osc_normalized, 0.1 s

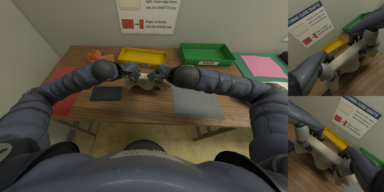R 460 -46 962, 15 20 -97, 97 16 18, 6, tips 17 40 123, 21 63 125, 4 59 124, -12 58 122, -28 60 109. L 466 63 963, 13 -21 -97, -95 26 -18, 11, tips 15 -33 125, 21 -61 125, 4 -57 125, -13 -53 122, -27 -55 109. Base. Head 3 58. Camera 119 4 1351, 53 3 -85, 5 -100 0

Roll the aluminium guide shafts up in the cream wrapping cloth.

[-0.015, 0.008, 0.032, 0.002, -0.013, 0.015, 1.00, 0.000, 0.000, 0.000, 0.000, 0.000, 0.000, 0.000, 0.000, 0.000, 0.000, 0.000, 0.000, 0.000, 0.000, 0.000, -0.019, 0.005, 0.031, 0.000, -0.009, 0.012, 0.84, 0.000, 0.000, 0.000, 0.000, 0.000, 0.000, 0.000, 0.000, 0.000, 0.000, 0.000, 0.000, 0.000, 0.000, 0.000, 0.000, 0.000, 0.000, 0.000, 0.000]
